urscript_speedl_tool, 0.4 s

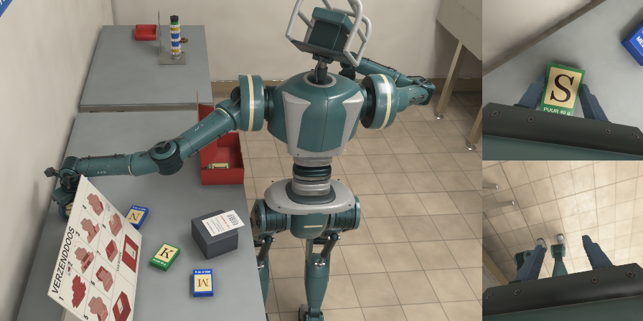R 471 1071 1782, 1 100 -2, 100 -1 9, 65. L -519 1163 1205, -21 97 16, 60 0 80, 58. Base. Camera 1985, 3 61 79, 100 -4 0

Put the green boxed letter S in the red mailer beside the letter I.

speedl(in_tool([0.000, 0.000, 0.000, 0.00, 0.00, 0.00]), a=5) # right
rq_move(103) # right
speedl(in_tool([0.009, 0.003, -0.041, 0.00, 0.00, 0.00]), a=5) # left
rq_move(127) # left
set_base([0.000, 0.000, 0.000])
